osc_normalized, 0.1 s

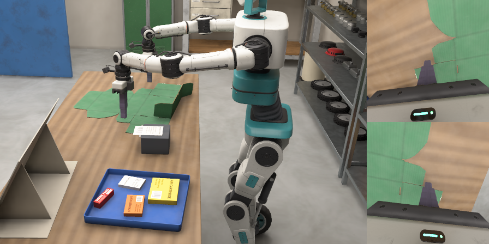R 594 -289 50, 0 -8 -100, 8 -99 8, 0. L 599 156 49, 0 8 -100, -9 -99 -8, 0. Base. Camera 58 1769 868, 15 -88 -45, -98 -18 2

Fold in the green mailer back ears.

[0.001, -0.003, -0.005, -0.004, -0.001, 0.001, 1.00, 0.002, 0.002, -0.005, 0.000, 0.000, 0.000, 1.00, 0.000, 0.000, 0.000]
